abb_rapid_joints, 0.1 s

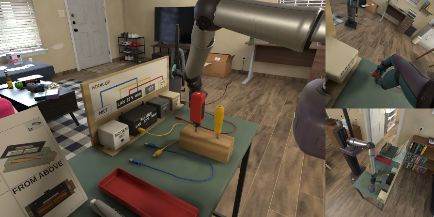R joints 3 81 -35 70 -6 19 97, 606 -331 803, 18 -1 -98, -5 -100 0, 9, tips 15 34 124, 23 58 126, 6 58 125, -10 40 58, -21 40 53. Torso joints 778. Base. Camera 160 582 1261, 52 -74 -43, -82 -57 -2
MoveAbsJ [2.9,80.5,-35.0,69.9,-6.3,19.5,96.5], vmax, fine, tool0;
g_MoveTo 9.2;
Set_thumb [15.1,33.7,124.2];
Set_index [23.4,57.6,125.5];
Set_middle [5.9,58.1,124.8];
Set_ring [-9.5,39.9,58.2];
Set_little [-21.0,39.8,52.6];
Set_torso [777.6];
Set_base [0.0,0.0,0.0];

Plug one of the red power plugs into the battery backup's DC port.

MoveAbsJ [0.4,77.1,-35.8,78.5,-7.1,14.2,95.5], vmax, fine, tool0;
g_MoveTo 0.0;
Set_thumb [16.2,44.8,120.2];
Set_index [22.4,51.6,123.5];
Set_middle [5.8,53.0,122.8];
Set_ring [-10.4,40.6,56.9];
Set_little [-20.9,40.5,51.2];
Set_base [0.0,0.1,0.0];
